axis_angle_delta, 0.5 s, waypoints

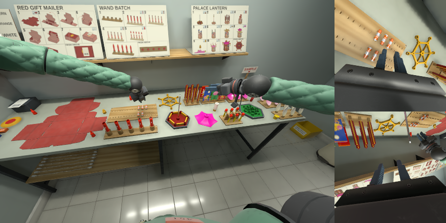R 650 -331 302, 78 46 -42, -51 86 0, 36. L 837 67 125, 48 -7 -87, 32 -91 26, 21. Base. Camera 144 -16 613, 74 -11 -67, -15 -99 0

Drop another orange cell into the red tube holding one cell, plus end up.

right position: 0.0 0.1 0.0
left position: 4.4 -1.4 -6.0; rotation: 0.60 0.15 -0.78 23.9
base: 0.0 0.0 0.0
